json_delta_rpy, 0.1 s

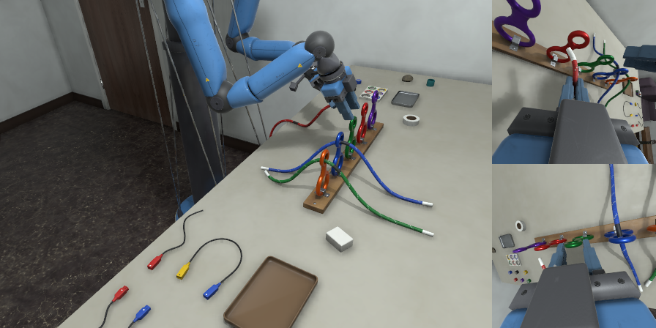R 504 -28 943, 34 31 -89, -1 -94 -34, 35. L 405 102 890, 73 -38 -57, -3 -85 53, 8. Base. Camera 813 -991 1442, -48 67 -56, 83 55 -6

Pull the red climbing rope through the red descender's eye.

{"left": {"grip": 0.00}}
